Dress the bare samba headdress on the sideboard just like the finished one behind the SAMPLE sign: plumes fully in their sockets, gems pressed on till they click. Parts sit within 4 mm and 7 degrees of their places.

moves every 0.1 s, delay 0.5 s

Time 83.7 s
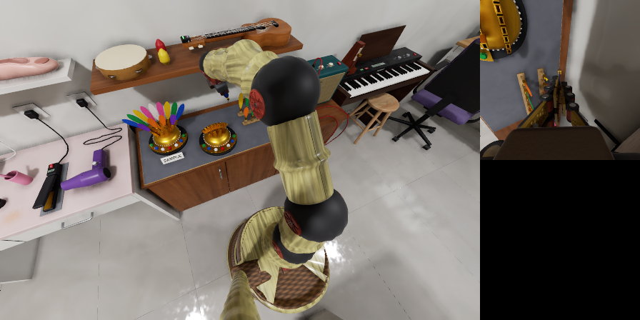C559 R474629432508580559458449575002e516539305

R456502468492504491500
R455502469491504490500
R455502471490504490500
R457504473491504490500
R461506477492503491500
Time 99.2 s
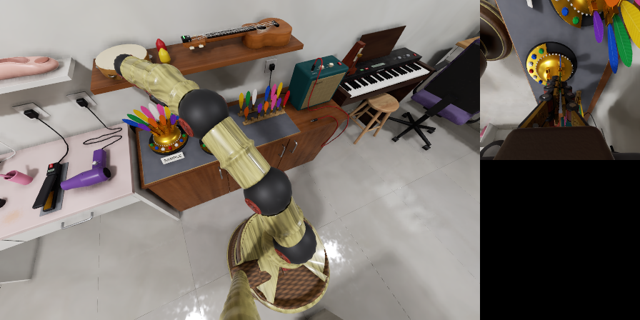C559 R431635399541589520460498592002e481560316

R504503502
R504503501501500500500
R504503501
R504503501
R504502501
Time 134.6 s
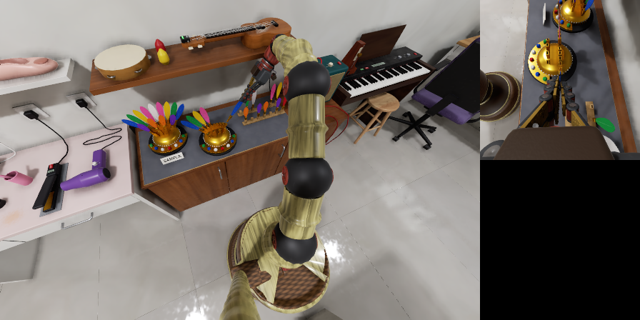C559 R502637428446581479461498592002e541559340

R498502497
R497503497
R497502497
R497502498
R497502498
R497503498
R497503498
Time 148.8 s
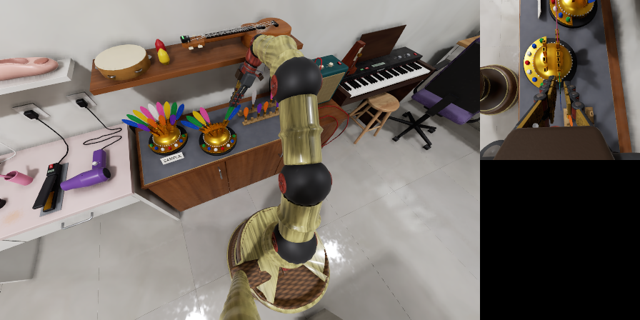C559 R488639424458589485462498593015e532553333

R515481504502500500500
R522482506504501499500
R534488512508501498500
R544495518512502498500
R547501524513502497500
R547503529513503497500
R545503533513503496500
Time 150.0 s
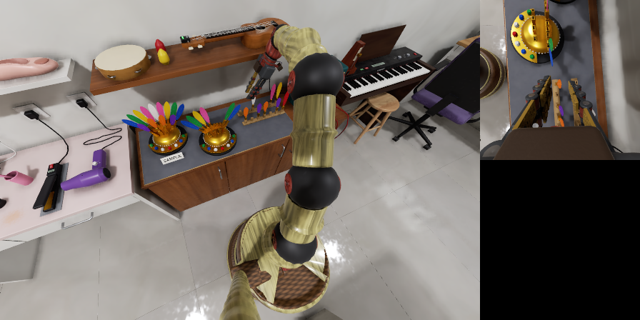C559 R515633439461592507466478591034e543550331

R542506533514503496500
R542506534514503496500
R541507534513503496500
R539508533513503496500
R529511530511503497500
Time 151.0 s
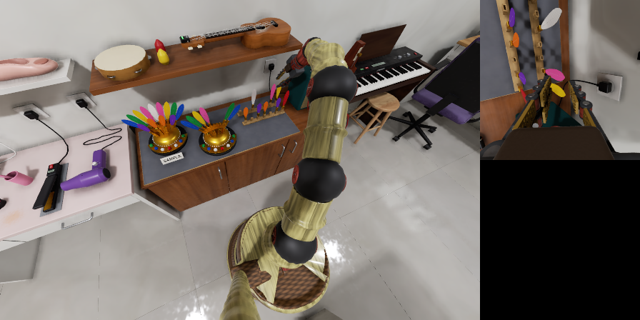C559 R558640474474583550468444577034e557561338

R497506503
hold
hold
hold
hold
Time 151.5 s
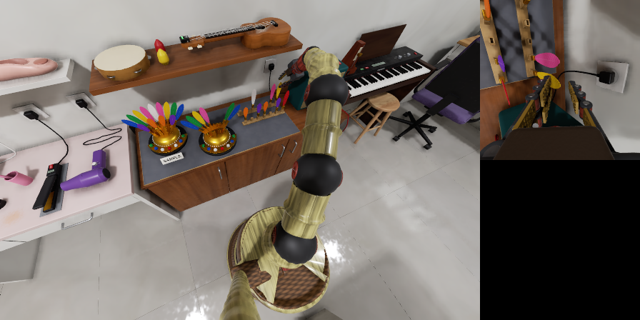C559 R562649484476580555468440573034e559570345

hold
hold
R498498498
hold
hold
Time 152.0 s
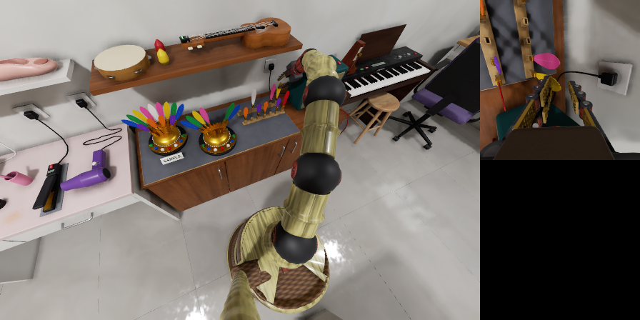C559 R562651485476580556469439573034e559572346

hold
R500498499501500500466
hold
hold
hold
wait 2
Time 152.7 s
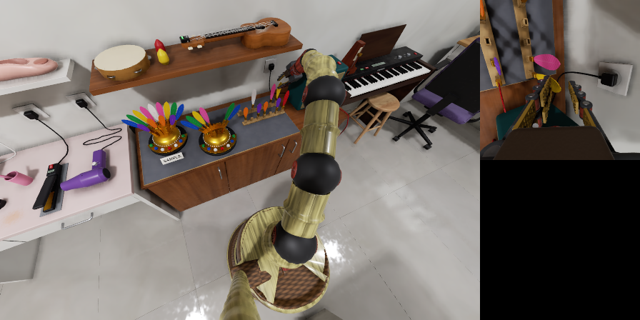C559 R561651485476580556469439573034e558571346

hold
hold
hold
hold
hold
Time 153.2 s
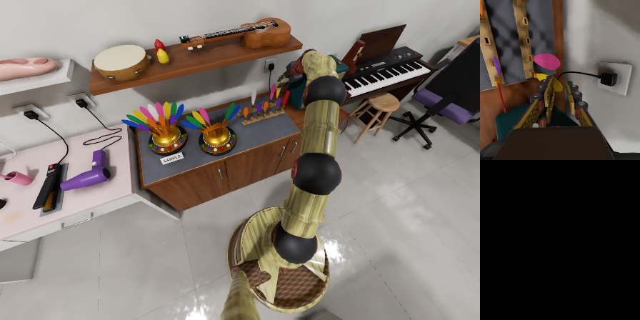C559 R562651485476579556469439573020e558571346

hold
R498491500
R498484500
R498476500
R497474499
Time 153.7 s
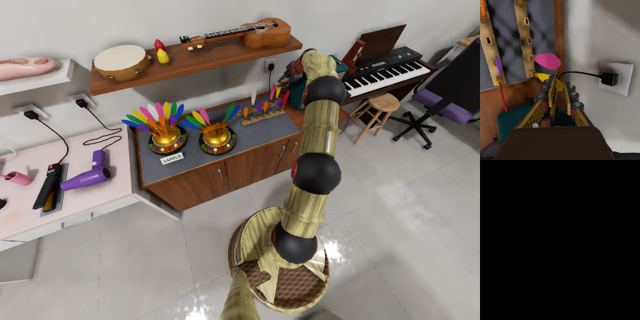C559 R562651485477580555468440574014e558572346

R491475493505500503500
R483477484506499505500
R476477473505499506500
R470473469504499506500
R465474468502498506500
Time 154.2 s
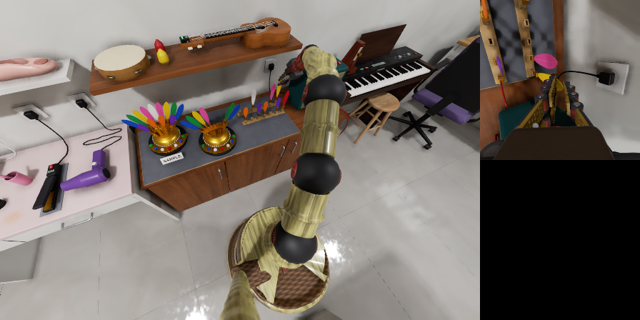C559 R561647485477581554468441574012e558570346

R463475469499498505500
R462477470496497504500
R460478470493497503500
R460481469491497502500
R459482469490497501500
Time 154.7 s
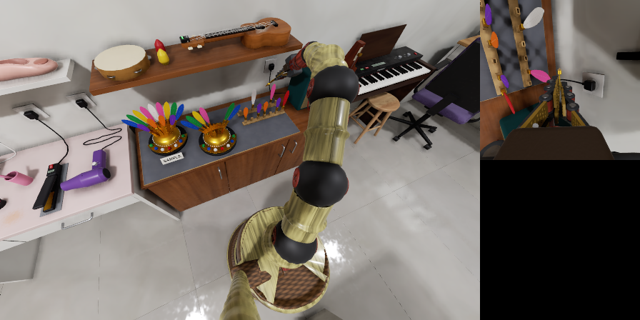C559 R552635475471574560472433569002e554557333

R458484468488497501500
R458487467487497500500
R458491467486497499500
R457492468486497499500
R456493469485497499500
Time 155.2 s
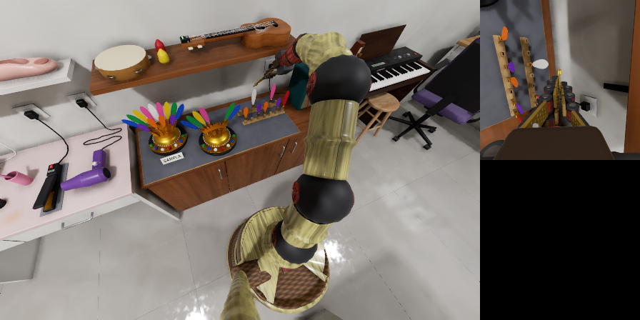C559 R532624459464576554474437573002e547546321

R456492470485497499500
R457494470484497499500
R459497470483497498500
R466502473482497497500
R474508477483497495500
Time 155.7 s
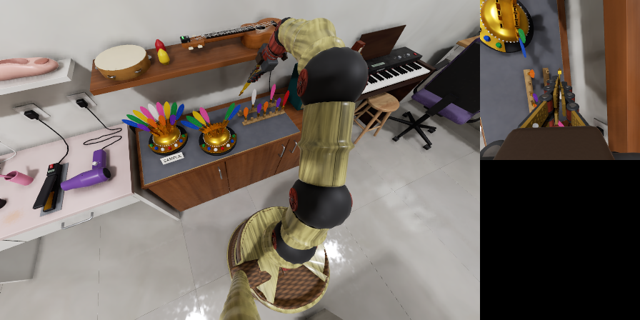C559 R510618442462586534471454584002e539540315

R483516482486498495500
R489521487490498496500
R494520491494499497500
R497515495
R499507498
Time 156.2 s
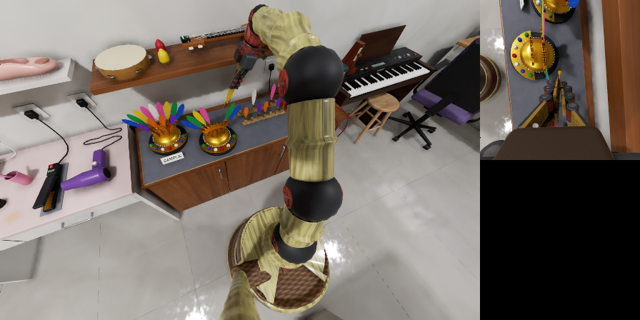C559 R489617427465593506465480592002e531542320

hold
hold
hold
R501499499
hold
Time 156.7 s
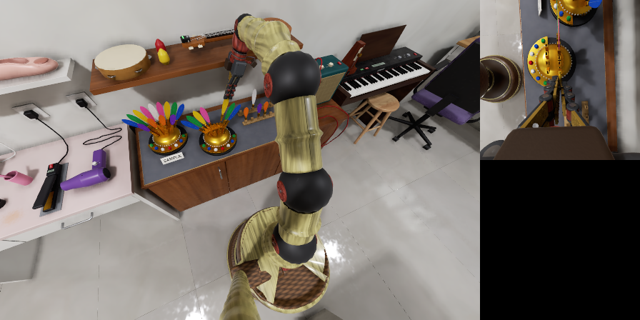C559 R482626420471595491462498592002e526547325

R502499499
R503498499
hold
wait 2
R500500499
R499501498
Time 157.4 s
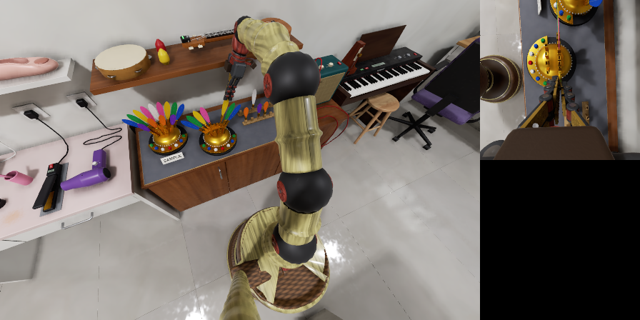C559 R482627421471595491462497592002e526547325

R498502497
R498503497
R499503498
R499504499
R499504499
R499504499
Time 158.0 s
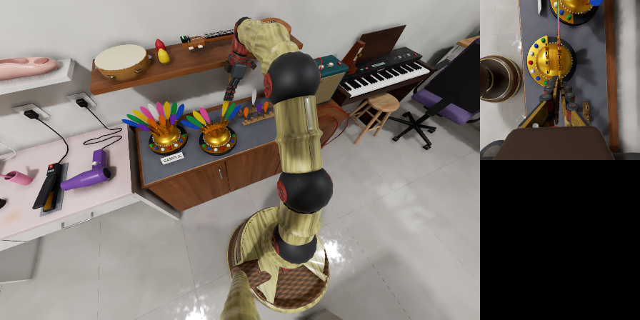C559 R482628420471595491462498592002e526547325

R499503500
R499503500
R499504500
R499504500
R499503500
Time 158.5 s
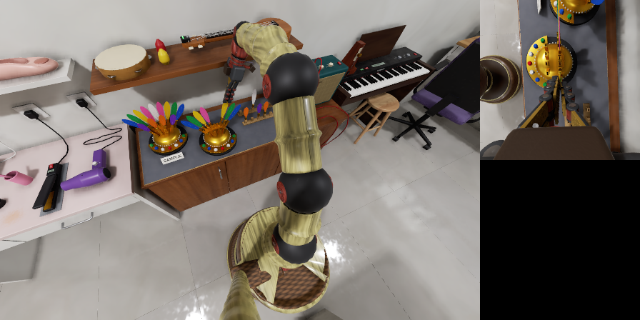C559 R481631420471595491462498592002e526547325

R499503500
R500504500
R500504499
R500504499
R499506498501500500500
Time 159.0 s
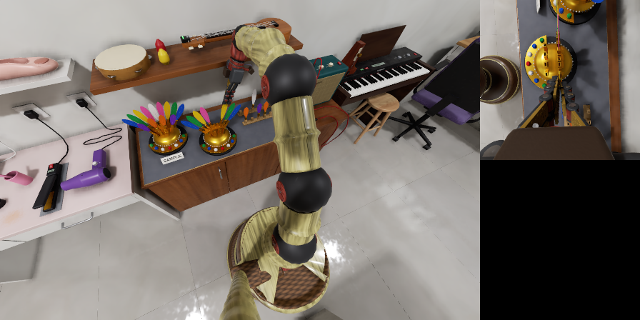C559 R480634420471595490462498592002e525548326

R501499499
hold
hold
hold
hold
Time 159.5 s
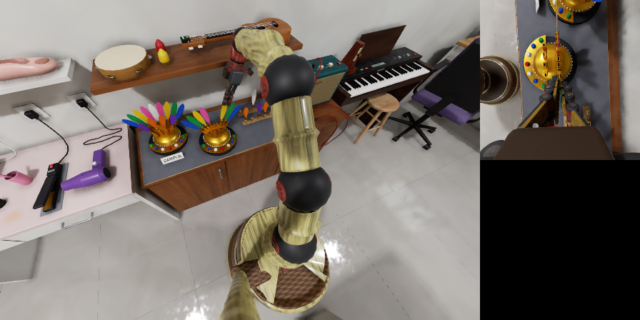C559 R479635421471595491462497592002e524549327

hold
R501499499500500500510
R501499499500500500509
hold
R500498499
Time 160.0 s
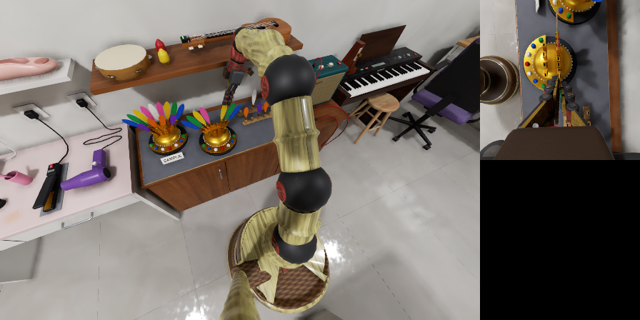C559 R480635421471595491462497592002e525549327

hold
hold
hold
hold
R502497499
R504491500
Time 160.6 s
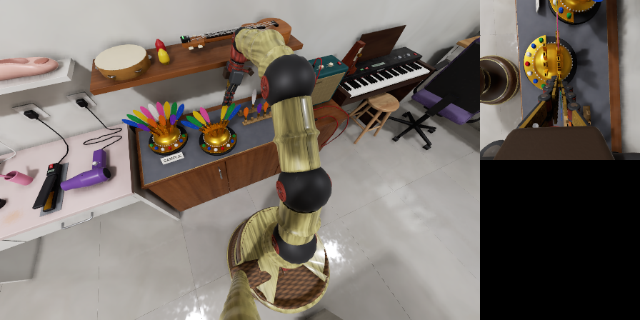C559 R480635420471595491462498592008e525549327

R506485501500500500519
R511480503501500500500
R518481506503501500500
R531487511507501500500
R541495515510501500500
R546502522512502500500
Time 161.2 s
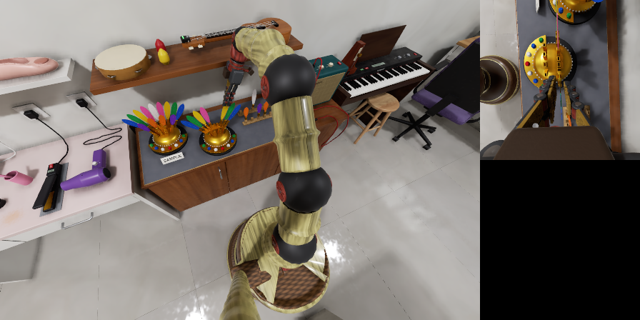C559 R480634421471595491462497592015e525548327

R547506528513502499500
R546508532513502499500
R545507533512502499500
R545508533512502498500
R545508533513502498500
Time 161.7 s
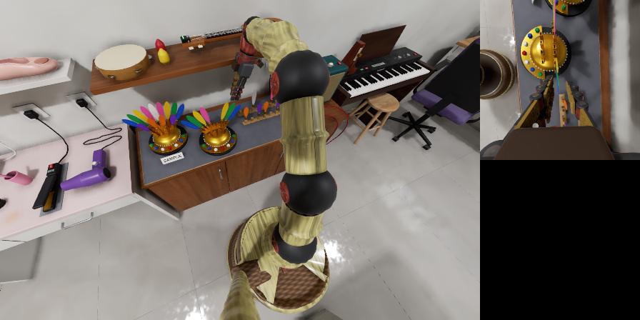C559 R495627427471596502463487592033e532545323

R544508533513502499500
R544509533513502499500
R543510534513502498500
R542510534513502498500
R541509534513502499500
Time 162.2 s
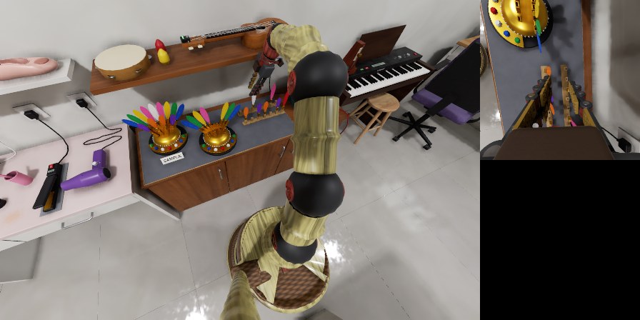C559 R516632443472594521466469589034e539547325

R540511533512502499500
R531514531510502499500
R519517527508502499500
R506517520
R498515514
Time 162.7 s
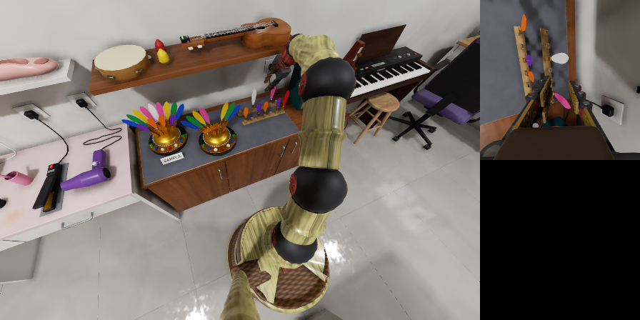C559 R539637461475587542467451581034e548552330

R495513510
R495511507
R497505504
hold
hold
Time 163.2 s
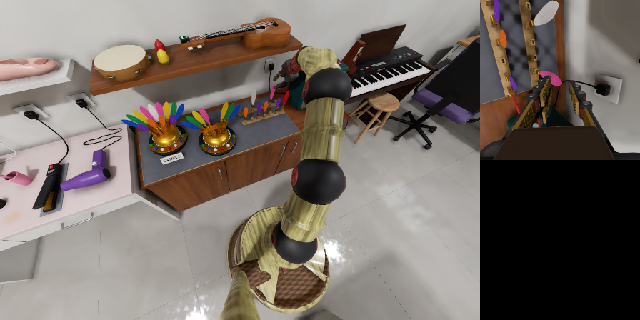C559 R553646477476580555469440574034e554562338

hold
hold
hold
R498498499
hold
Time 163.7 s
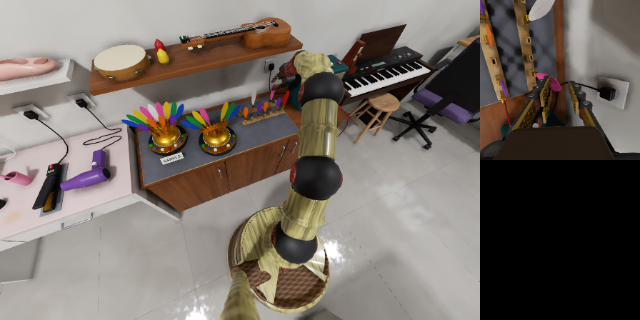C559 R551651481477580556469440573034e553567342

R498498498
hold
hold
hold
R499497499500500500466
hold
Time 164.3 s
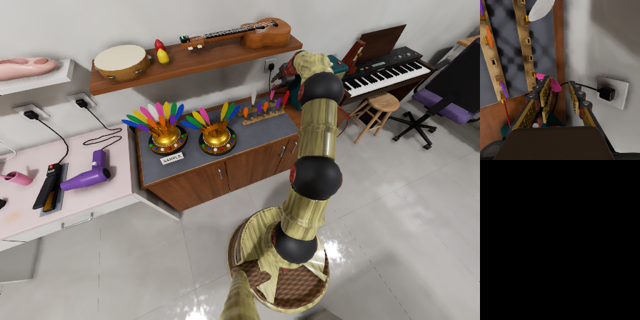C559 R551651481477580556469440573034e553567342

hold
hold
hold
hold
hold
hold
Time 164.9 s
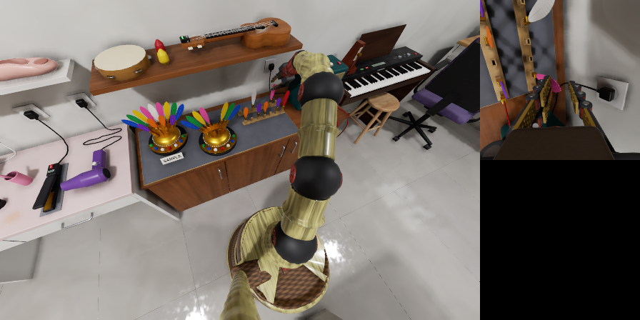C559 R551651481477580556469440573032e553566342

hold
hold
hold
hold
R499491500
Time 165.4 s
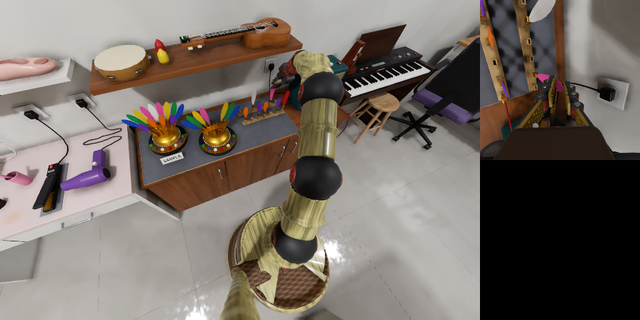C559 R551651481477580555469440574013e553567342

R499483500
R499476500
R497475497
R493478486502500501500
R488483472499500500500
R483485459495499499500
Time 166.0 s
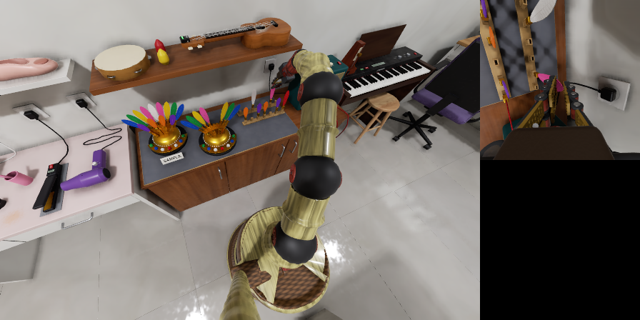C559 R551650480477581554468442575012e553566342

R479482453493499499500
R477478452491499499500
R476476453489499498500
R473475455488499497500
R471475456488499497500
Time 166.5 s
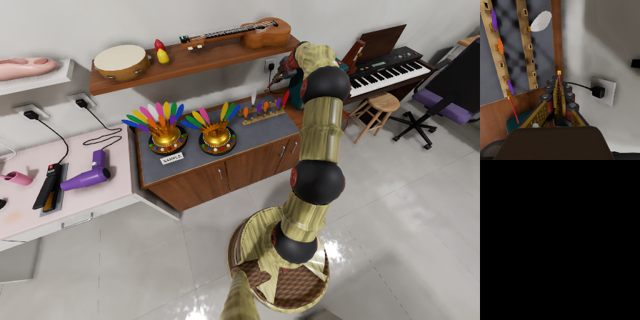C559 R549641474477581554468442575002e551559335

R469474457488499498500
R467475458487499498500
R465478459487499498500
R462481461488499499500
R458484464489499499500
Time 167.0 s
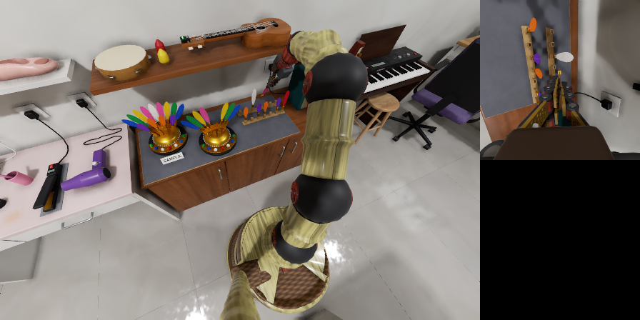C559 R537630450480589541466454582002e545545320

R455486466489499500500
R452489470489499501500
R450491475490499502500
R448494480491499502500
R447495484493499502500
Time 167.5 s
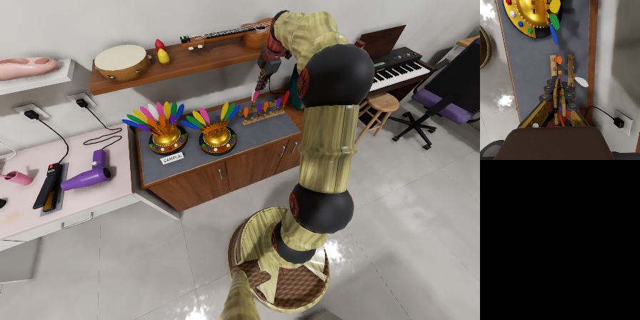C559 R520619429483596522463473589002e538537310

R449499493494499501500
R455504501495500499500
R466512509496500498500
R478518511498500498500
R489519507
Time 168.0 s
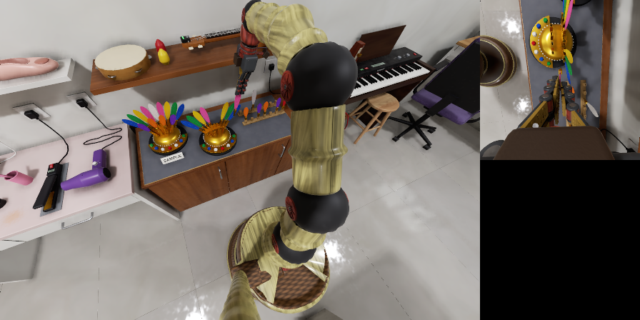C559 R494614414482598505462489592002e530536309

R496515501
R500507498
hold
hold
hold
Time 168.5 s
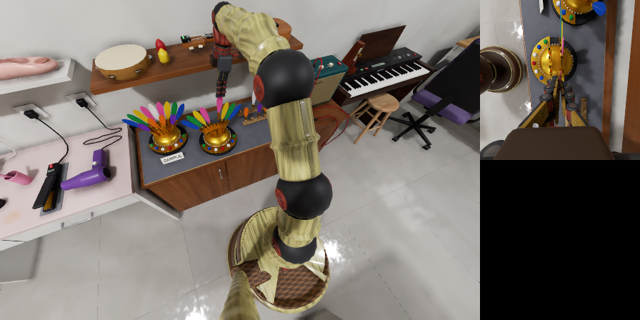C559 R473619415485599496461498592002e520543319

hold
R502498499
R504498499
hold
hold
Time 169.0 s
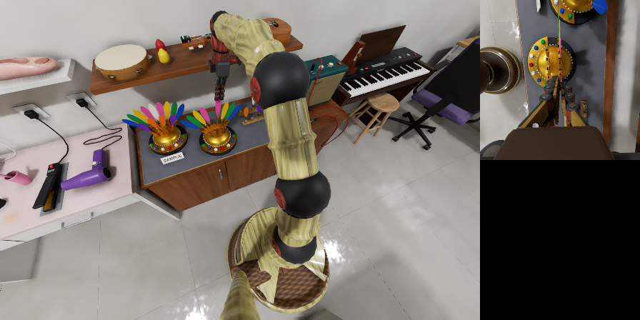C559 R472624416485599497462497592002e519544320

hold
R501499499
R500501499
R500503498
R500504498
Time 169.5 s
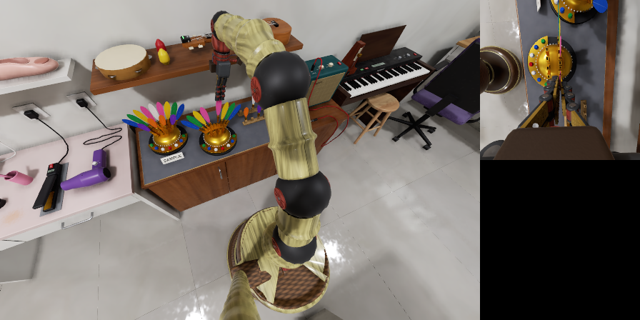C559 R472624416485599497462497592002e519544320

R500503499
R500503499
R501503499
R500503500
R500503500
R500504500
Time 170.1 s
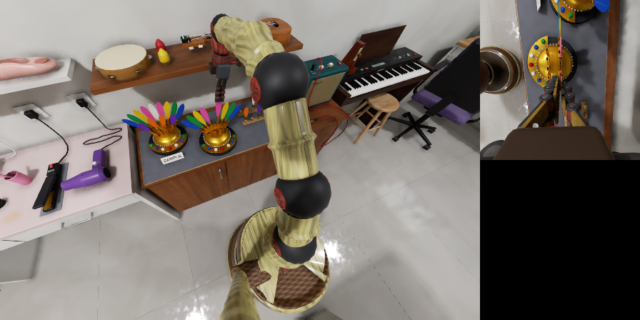C559 R472626415485599497462497592002e519545320

R500503501
R500503501
R500503501
R500503501
R500503501
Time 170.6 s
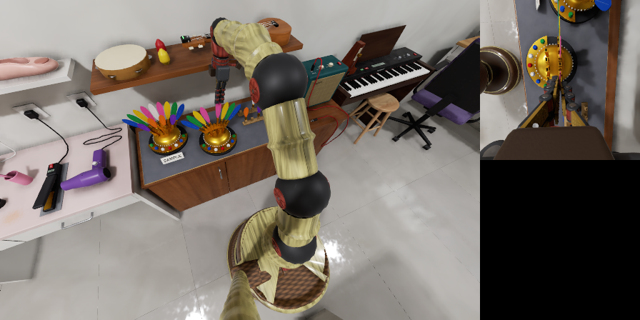C559 R471628416485599496462497592002e518545321

R500503500
R500503499
R500503499
R500503499
R500505499
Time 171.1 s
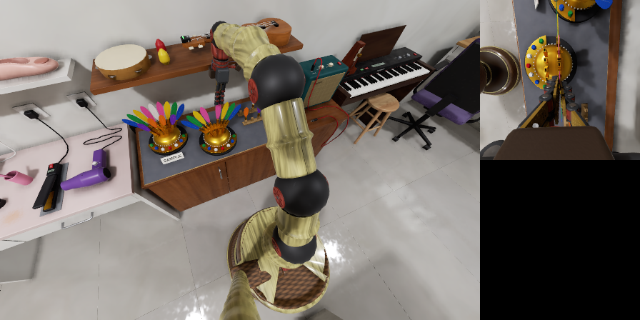C559 R470631417485599496462498592002e518546322

R501499500
hold
hold
hold
hold
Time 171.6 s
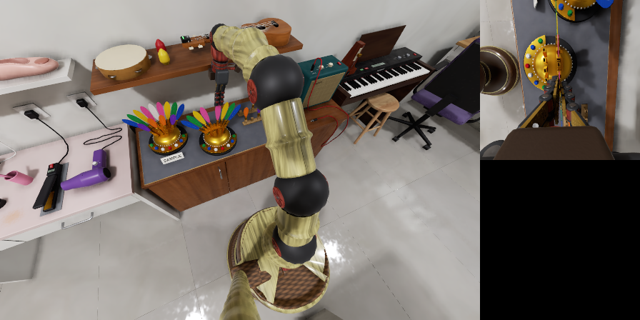C559 R470632417485599497462497592002e517547323

hold
R501499499500500500510
R501499499500500500509
hold
hold
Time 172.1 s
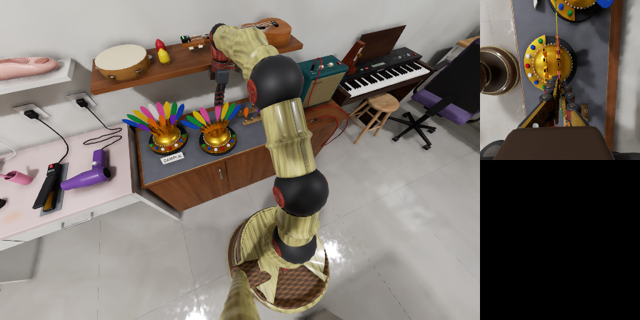C559 R470632417485599496462498592002e517547323

hold
hold
R502497499
hold
hold
R501498499
